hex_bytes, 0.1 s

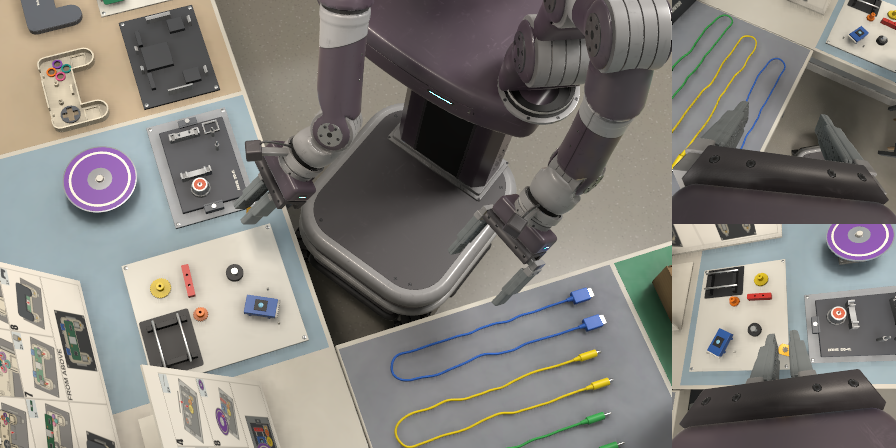R -80 1447 649, -60 75 -28, -42 1 91, 19. L 276 1416 539, -51 74 -43, -59 7 81, 94. Base. Camera 1521, 4 92 40, 100 -4 0

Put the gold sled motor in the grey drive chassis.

80A88980176B8018B0FFF800800800800800800000800800800
